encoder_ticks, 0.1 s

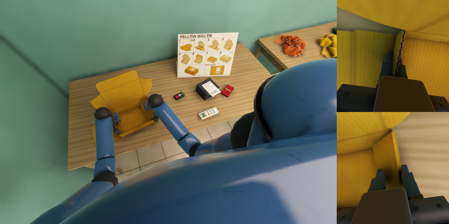R joints -14 3 101 -3 -76 12, 548 -108 74, 47 7 -88, 4 -100 -6, 35. L joints -11 12 83 -3 -80 10, 564 131 18, 27 -1 -96, -2 -100 0, 6. Torso joints 724. Base. Camera 86 -26 831, 43 -20 -88, -42 -91 0
1888,2086,3194,2018,1187,2189,35,1921,2188,2989,2017,1143,2164,6,724,0,0,2048

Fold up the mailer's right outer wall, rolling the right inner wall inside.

1892,2088,3179,2019,1194,2185,45,1919,2191,2981,2013,1143,2165,0,723,0,0,2048
